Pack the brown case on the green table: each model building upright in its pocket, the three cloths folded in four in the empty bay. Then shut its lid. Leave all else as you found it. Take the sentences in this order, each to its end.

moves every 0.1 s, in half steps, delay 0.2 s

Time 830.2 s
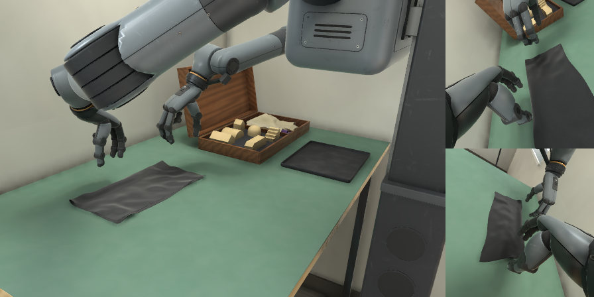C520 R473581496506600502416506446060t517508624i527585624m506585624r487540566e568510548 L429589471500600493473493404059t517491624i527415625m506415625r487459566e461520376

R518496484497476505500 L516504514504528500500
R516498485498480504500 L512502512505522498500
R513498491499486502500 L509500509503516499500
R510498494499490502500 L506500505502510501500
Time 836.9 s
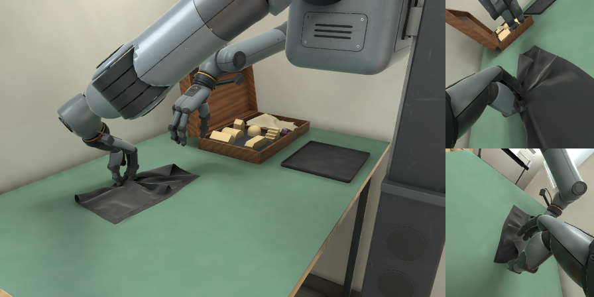C520 R479580491500600500433500426060t517508624i527585624m506585624r487540566e570505550 L435607476500600501446501416008t517466623i525441625m506442625r487459566e465526389

Lt500494500
L499506497t501494498i500504499m500503499
Lt502484494i499510497m500508497r500500498
Lt503474489i499515495m500513494r500500497
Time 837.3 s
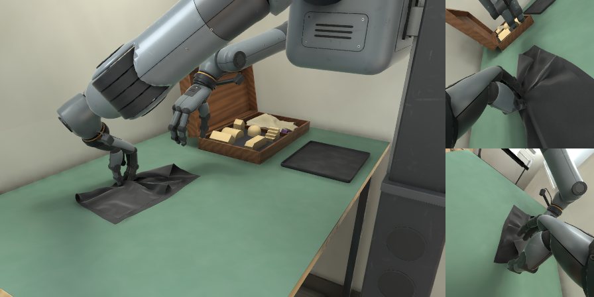C520 R479580490500600500433500426060t517508624i527585624m506585624r487540566e570505550 L435607475500600501446501416006t517464624i525440625m506442625r487459566e465526389

Lt503475488i499514494m500513493
Lr500500497
Lm500511494r500500497
hold
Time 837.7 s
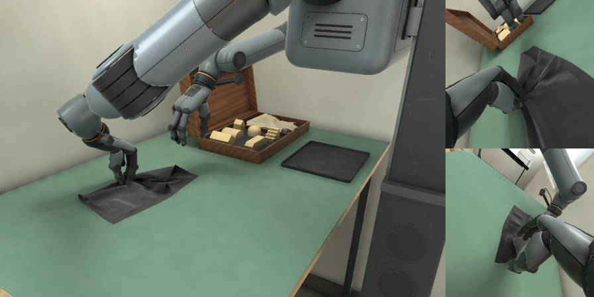C520 R479580491500600500433500426060t517508624i527585624m506585624r487540566e570505550 L435607476500600501446501416000t517458622i524443624m506446623r487459564e465526389

L500500500r500500497
L500496500
L501492498r500499497
L503486499
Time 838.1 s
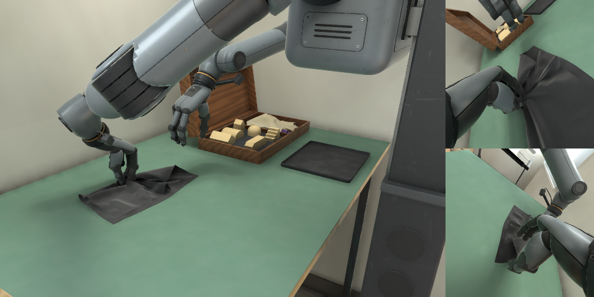C520 R479581491500600500433500426060t517508624i527585624m506585624r487540566e570505550 L435607476501600500446501416000t517458622i524443624m506446623r487459560e465526389

L504482502r500499498
L504480502r500499499
L502480501r500499499
L502480501
